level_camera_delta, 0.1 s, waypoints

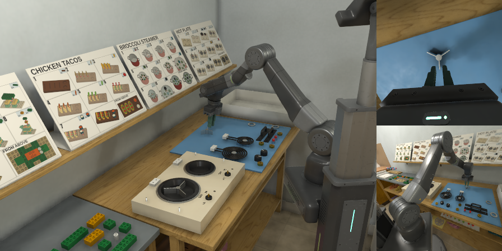R 98 757 1781, -12 99 10, 63 0 78, 16. Base. Camera 830, -1 39 92, 100 3 0

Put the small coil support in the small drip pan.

R500511501 B501500500
